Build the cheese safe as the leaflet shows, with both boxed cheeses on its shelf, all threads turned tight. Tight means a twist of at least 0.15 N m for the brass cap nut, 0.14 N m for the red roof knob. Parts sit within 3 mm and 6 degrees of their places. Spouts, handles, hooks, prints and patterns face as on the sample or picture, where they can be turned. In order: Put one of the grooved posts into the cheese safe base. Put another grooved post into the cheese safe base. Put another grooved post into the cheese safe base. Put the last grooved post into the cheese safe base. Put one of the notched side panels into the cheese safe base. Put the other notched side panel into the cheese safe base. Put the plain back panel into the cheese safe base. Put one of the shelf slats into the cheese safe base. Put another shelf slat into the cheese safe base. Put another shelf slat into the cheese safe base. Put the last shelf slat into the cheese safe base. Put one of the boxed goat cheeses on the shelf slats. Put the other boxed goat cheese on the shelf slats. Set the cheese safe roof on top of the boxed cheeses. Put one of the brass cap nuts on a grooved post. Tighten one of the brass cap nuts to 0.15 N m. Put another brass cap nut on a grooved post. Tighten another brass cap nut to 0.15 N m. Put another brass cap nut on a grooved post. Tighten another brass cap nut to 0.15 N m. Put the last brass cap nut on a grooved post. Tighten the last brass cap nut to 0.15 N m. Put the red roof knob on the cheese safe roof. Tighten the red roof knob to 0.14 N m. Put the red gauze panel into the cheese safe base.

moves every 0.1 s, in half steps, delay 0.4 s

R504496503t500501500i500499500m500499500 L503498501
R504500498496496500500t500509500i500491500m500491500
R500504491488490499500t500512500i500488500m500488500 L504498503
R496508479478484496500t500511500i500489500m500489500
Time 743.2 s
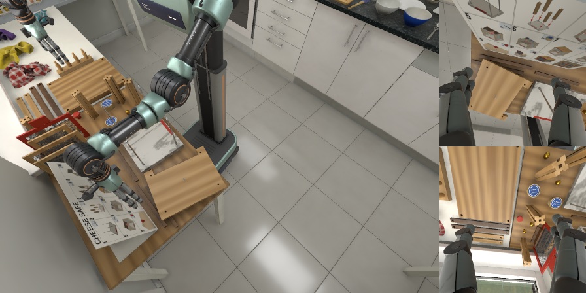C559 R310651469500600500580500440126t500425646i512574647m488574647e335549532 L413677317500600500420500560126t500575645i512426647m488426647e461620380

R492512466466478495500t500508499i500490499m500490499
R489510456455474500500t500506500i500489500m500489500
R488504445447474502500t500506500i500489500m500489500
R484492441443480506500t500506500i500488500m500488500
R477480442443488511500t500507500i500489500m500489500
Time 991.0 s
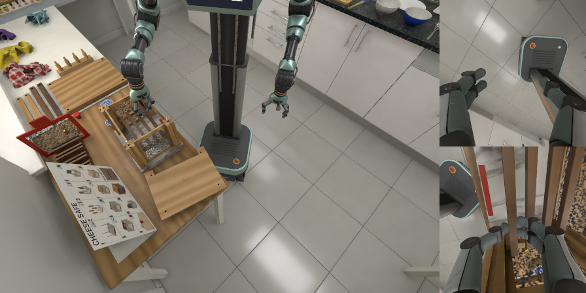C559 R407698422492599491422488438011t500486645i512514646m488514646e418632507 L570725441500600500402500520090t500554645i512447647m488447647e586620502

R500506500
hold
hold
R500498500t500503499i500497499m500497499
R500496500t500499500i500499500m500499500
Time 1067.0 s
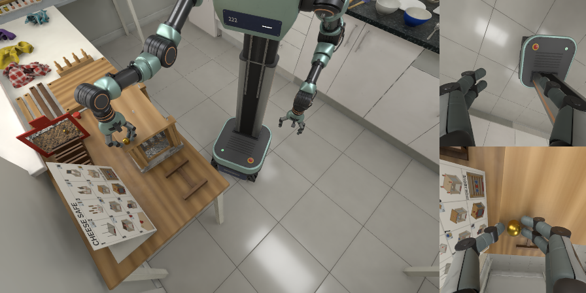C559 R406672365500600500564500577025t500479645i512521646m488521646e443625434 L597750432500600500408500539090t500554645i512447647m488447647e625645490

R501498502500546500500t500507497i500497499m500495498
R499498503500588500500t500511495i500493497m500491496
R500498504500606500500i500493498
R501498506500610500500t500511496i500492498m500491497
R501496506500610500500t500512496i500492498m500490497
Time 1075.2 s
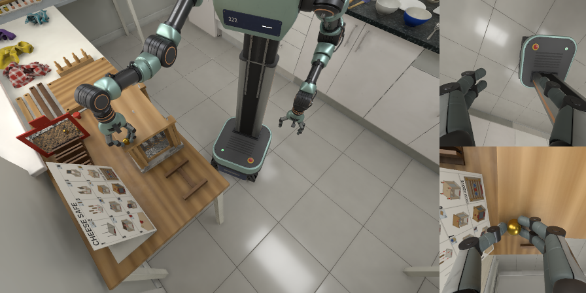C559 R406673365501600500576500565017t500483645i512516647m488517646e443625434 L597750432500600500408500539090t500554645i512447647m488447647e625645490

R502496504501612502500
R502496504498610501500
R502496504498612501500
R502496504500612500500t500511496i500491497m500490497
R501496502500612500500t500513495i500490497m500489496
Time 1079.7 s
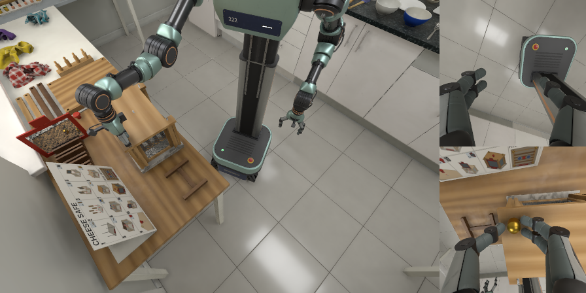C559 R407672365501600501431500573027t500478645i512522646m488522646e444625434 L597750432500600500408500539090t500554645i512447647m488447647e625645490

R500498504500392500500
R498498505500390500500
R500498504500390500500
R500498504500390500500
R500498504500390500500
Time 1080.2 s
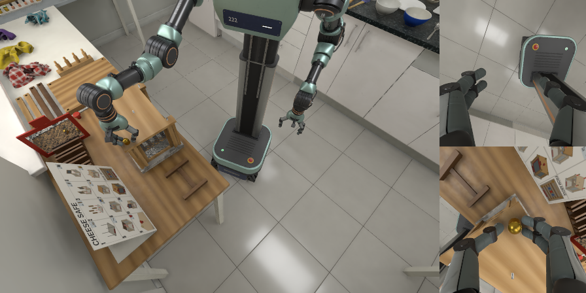C559 R408672365500600500402500478030t500476645i512523647m488523646e444627435 L597750432500600500408500539090t500554645i512447647m488447647e625645490

R497498504500390500500
R497498504500392500500
R498498501500390500500
R498498501500388500500
R498498501500390500500
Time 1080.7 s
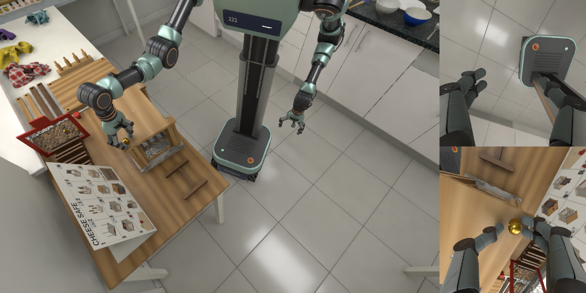C559 R407672366499600500469500405030t500476645i512523647m488523646e444627435 L597750432500600500408500539090t500554645i512447647m488447647e625645490

R500498500500392500500
R500498500500392500500
R500498500500390500500
R500498500500388500500
R502496499500390500500
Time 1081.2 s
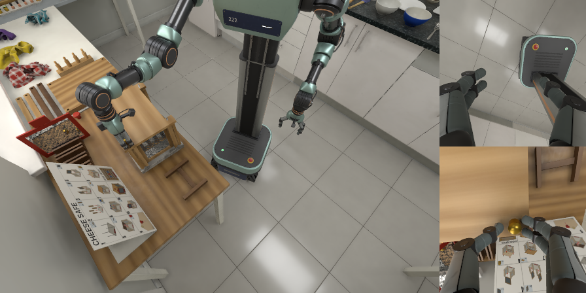C559 R406672366500600500566500425030t500476645i512523647m488523646e444627435 L597750432500600500408500539090t500554645i512447647m488447647e625645490

R502496499498392501500
R502498499498392501500
R503498501500398500500
R501496502500436500500
R501498502500476500500
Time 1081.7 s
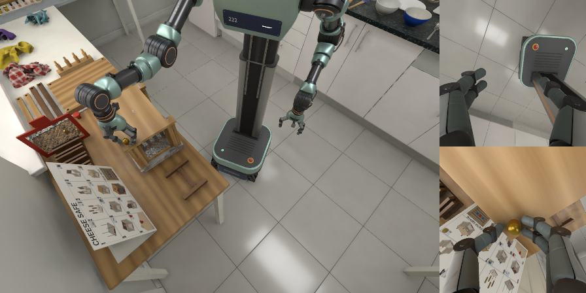C559 R406672365500600500598500519030t500476645i512523647m488523646e443626435 L597750432500600500408500539090t500554645i512447647m488447647e625645490

hold
hold
hold
hold
hold
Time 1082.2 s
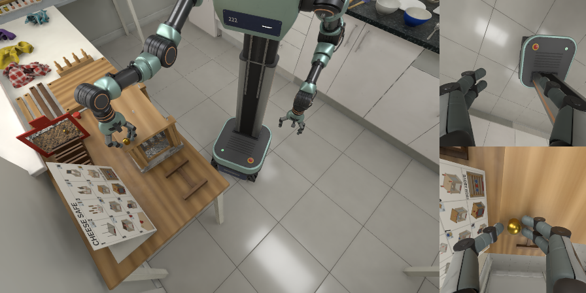C559 R406672365501600500564500577030t500476645i512523647m488523646e444625434 L597750432500600500408500539090t500554645i512447647m488447647e625645490

R499500503
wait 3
R502496504500504500500t500504500i500495500m500496500
R502496504500506500500
R501498502t500504500i500495500m500496500
Rt500504500i500495500m500496500
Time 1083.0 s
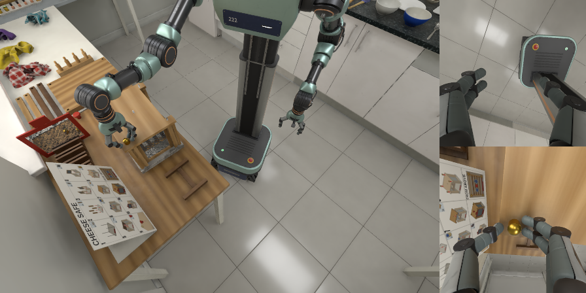C559 R406673365501600500564500577030t500476645i512523647m488523646e443625434 L597750432500600500408500539090t500554645i512447647m488447647e625645490

Rt500504500i500496500m500496500
R501498502500508500500m500496501
R501498502500546500500t500504498i500496498m500497499
R500498504500588500500t500510496i500491496m500493497
R500498504500606500500t500513494i500489495m500490495
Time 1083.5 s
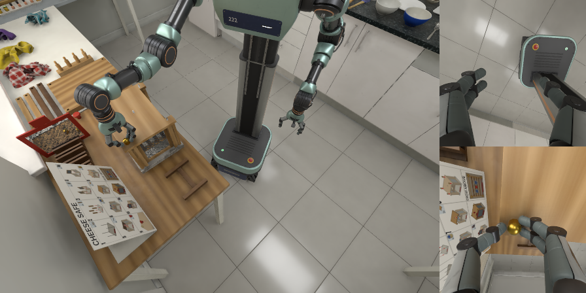C559 R406673365501600500566500575019t500481645i512517647m488518646e443625434 L597750432500600500408500539090t500554645i512447647m488447647e625645490

R500498504500610500500i500490496m500490496
R500496504500610500500t500514494i500489496m500489496
R500496504500610500500t500510496i500491497m500492497
R500496504501610502500
R502496504501612502500
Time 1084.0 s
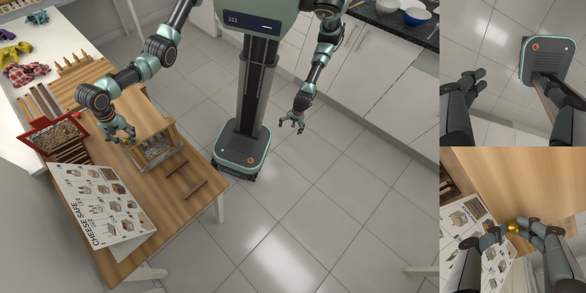C559 R406673365501600500598499520014t500484644i512515646m488516646e443626435 L597750432500600500408500539090t500554645i512447647m488447647e625645490

R502496504498610501500t500511495i500490496m500490496
R502496504498612501500t500510496i500491497m500491497
R502496504500612500500
R502496504500612500500t500512495i500490496m500490496
R502496504500610500500t500510496i500491497m500491497
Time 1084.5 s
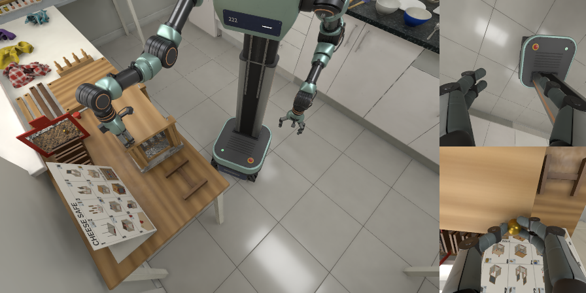C559 R407673366500600500567500426014t500484644i512515646m488516646e444626435 L597750432500600500408500539090t500554645i512447647m488447647e625645490

R504496503500612500500t500512495i500489496m500490496
R504496503500612500500t500514493i500488495m500488495
R501496502500608500500t500513495i500489496m500489496
R501496502500610500500t500510496i500491497m500491497
R503496501500610500500t500513495i500489496m500490496
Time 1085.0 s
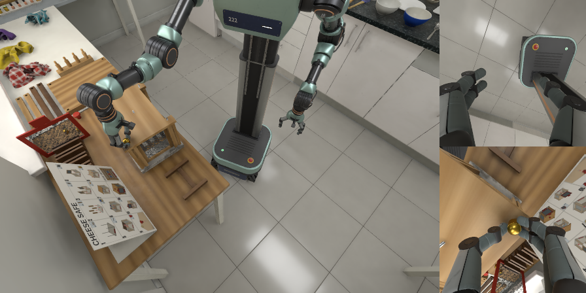C559 R407673366500600500469500405014t500485644i512515646m488516646e444627435 L597750432500600500408500539090t500554645i512447647m488447647e625645490

R503496501500608500500t500515493i500488495m500488495
R501496502500610500500t500513494i500489496m500489496
R501496502500612500500t500510496i500491497m500492497
R501496502501610502500
R501496502501610502500t500512495i500490496m500490496
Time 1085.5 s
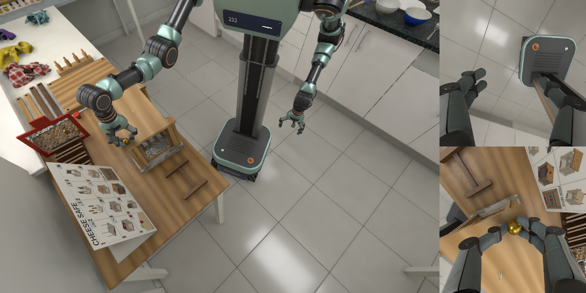C559 R407673365500600501402500478014t500485644i512515646m488516646e444626434 L597750432500600500408500539090t500554645i512447647m488447647e625645490

R501496502498608501500t500510496i500492497m500492497
R499496503498608501500
R499496503500610500500
R499496503500610500500
R499496503500602500500
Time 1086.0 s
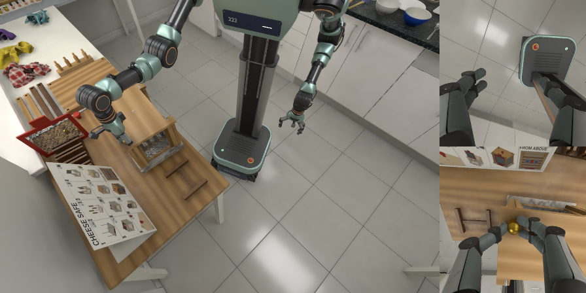C559 R407673365500600501432500573014t500484644i512515646m488515646e444625434 L597750432500600500408500539090t500554645i512447647m488447647e625645490

R499496503500564500500
R501496502500524500500
hold
hold
hold
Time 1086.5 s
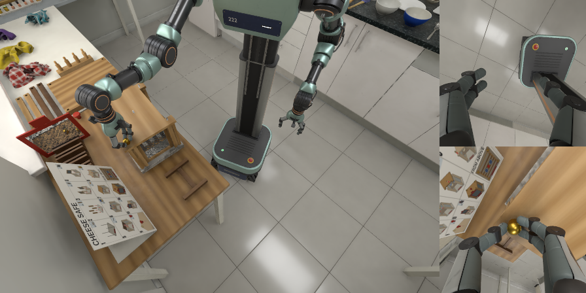C559 R407673365501600500522500598014t500484644i512515646m488516646e444625434 L597750432500600500408500539090t500554645i512447647m488447647e625645490

R501494502
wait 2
R501492502500492500500t500505498i500496499m500496499
R503492501500478500500t500499500i500499500m500499500
R503494501500444500500t500498500i500501500m500501500
R504494503498410501500t500497500i500502500m500503500
R504496503500394500500t500496500i500503499m500504499
R504500503500392500500t500495500i500506499m500505499
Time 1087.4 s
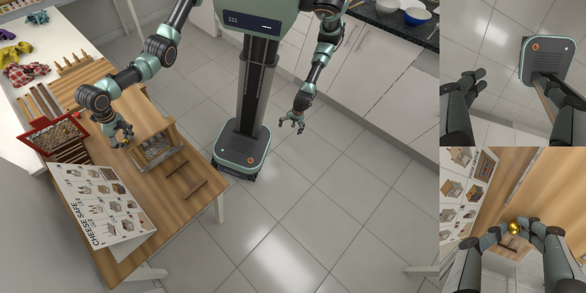C559 R407673365501600500524500597014t500484644i512515646m488516646e444625434 L596750432500600500408500539090t500554645i512447647m488447647e625645490

R504500503500390500500i500505500m500504500
R503500505500390500500t500497501m500503501
R503498505500392500500t500498501
R501498506500392500500
R500498504500392500500i500501500
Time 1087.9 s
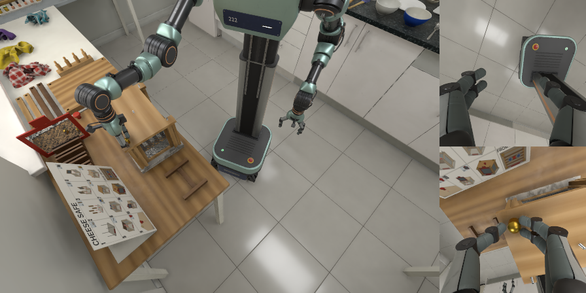C559 R407672364500600500448500585023t500479645i512519646m488520646e444625434 L597750433500600500408500539090t500554645i512447647m488447647e625645490

R500498504500392500500
R500498504500392500500
R500498504500388500500
R500498504500390500500
R500498504500390500500
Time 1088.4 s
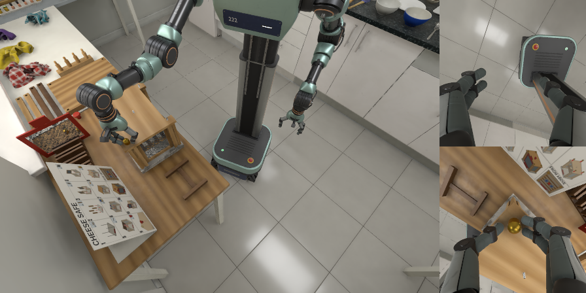C559 R407672365500600500400500498030t500476645i512523646m488523646e444626434 L597750432500600500408500539090t500554645i512447647m488447647e625645490

R499498503500390500500
R497498504500392500500
R497498504500390500500
R499498503500390500500
R498498501500390500500
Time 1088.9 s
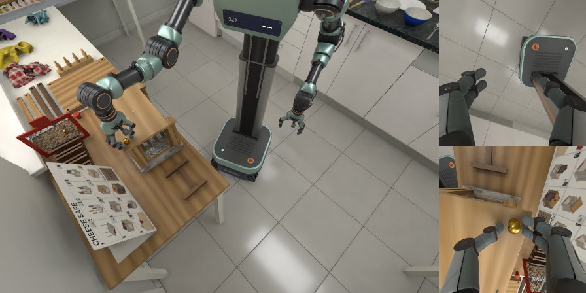C559 R407672366499600500450500413030t500476646i512523646m488523646e444627435 L597750432500600500408500539090t500554645i512447647m488447647e625645490

R498496501500392500500
R500496500500392500500
R500498500500392500500
R500498500500390500500
R500498500500392500500
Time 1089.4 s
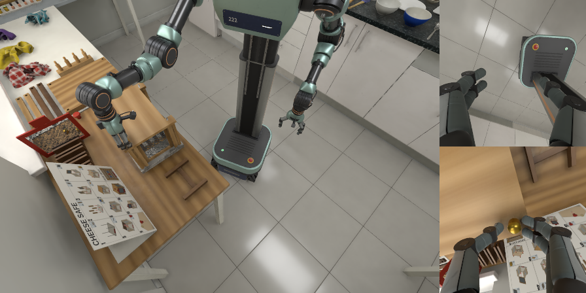C559 R406672366500600500549500413030t500476646i512523646m488523646e444627435 L597750432500600500408500539090t500554645i512447647m488447647e625645490

R502498499498392501500
R502498499498392501500
R503498501500390500500
R503496501500396500500
R503498501500438500500
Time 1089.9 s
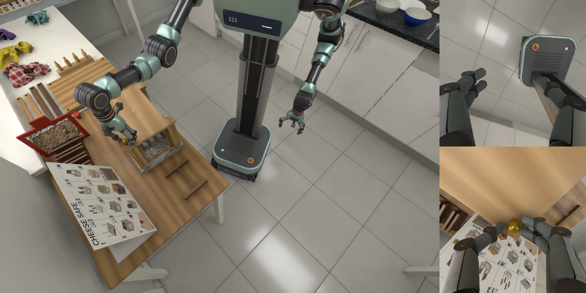C559 R406672365500600500600500497030t500476646i512523646m488523646e443626435 L597750432500600500408500539090t500554645i512447647m488447647e625645490

R501498502500476500500
hold
hold
hold
hold
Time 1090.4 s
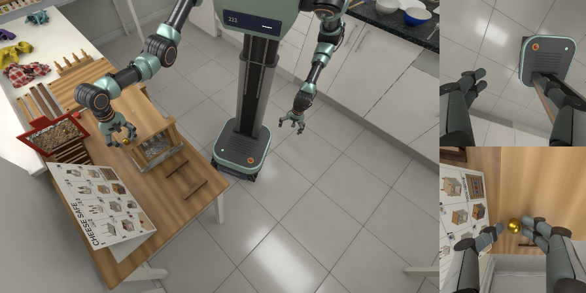C559 R407672365501600500566500575030t500476646i512523646m488523646e443625434 L597750432500600500408500539090t500554645i512447647m488447647e625645490

hold
R500500504
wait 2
R501498502
hold
R501498502500502500500t500505500i500495500m500495500
R502498499500504500500
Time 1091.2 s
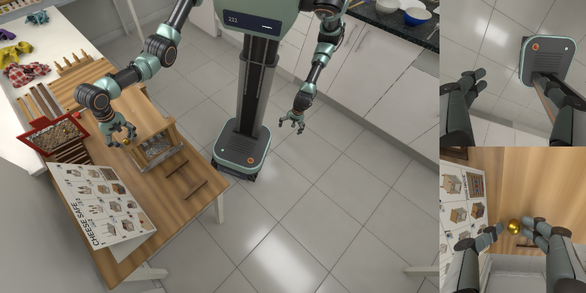C559 R406672365501600500564500577030t500476646i512523646m488523646e443625434 L597750432500600500408500539090t500554645i512447647m488447647e625645490

R502500499500504500500t500505500m500495500
Rt500505500i500495500m500495500
Ri500496500m500496500
Rt500505498i500496499m500496499
R499498503498526501500t500511495i500492497m500492497
R499498503500570500500t500512494i500490496m500490496
R500496504500600500500t500511495
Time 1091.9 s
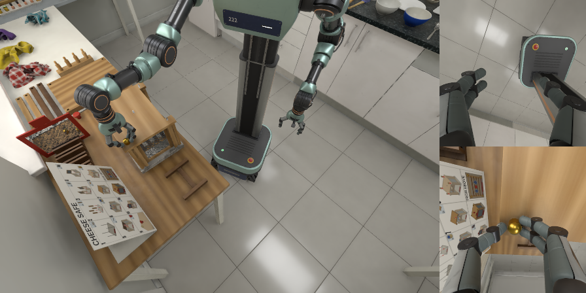C559 R406673364501600500566499575019t500482646i512518646m488518647e443625434 L597750432500600500408500539090t500554645i512447647m488447647e625645490

R500496504500608500500t500513495i500489496m500488496
R501496506500612500500t500515494i500488496m500488496
R501496506500612500500i500487496
R501496506500612500500i500488496
R503496505500608500500t500514494i500489496m500489496
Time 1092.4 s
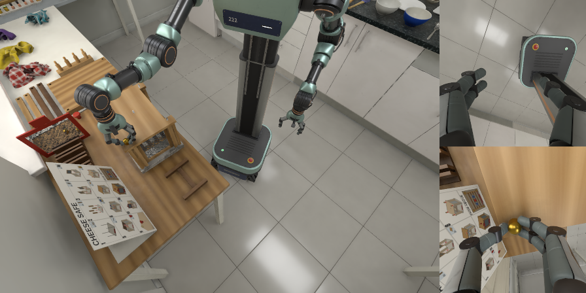C559 R406673365501600500592500540014t500485644i512516646m488516646e443625434 L597750432500600500408500539090t500554645i512447647m488447647e625645490

R503496505500608500500t500513495m500490496
R504496503500612500500t500512495i500490496
R504496503500614500500t500511496m500491497
R504496503500610500500i500491497m500492497
R504496503500610500500t500510496
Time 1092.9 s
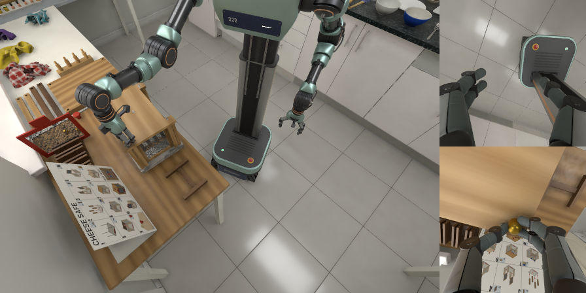C559 R406673365500600499581500441013t500485645i512516646m488515646e444627435 L597750432500600500408500539090t500554645i512447647m488447647e625645490

R504496500500610500500i500492497m500493497
R504496500500610500500m500493498
R504496500500612500500t500509496i500493497
R503496501500610500500
R502496499500612500500
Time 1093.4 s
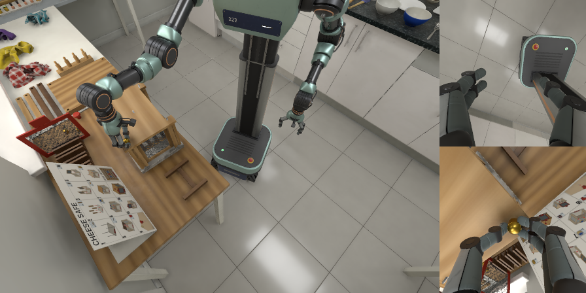C559 R407673366500600500489500401014t500485645i512516646m488515646e444627435 L597750432500600500408500539090t500554645i512447647m488447647e625645490

R502496499500608500500
R502496499498608501500
R501496497499610503500t500511496i500492498
R499496498500610500500
R499496498500608500500
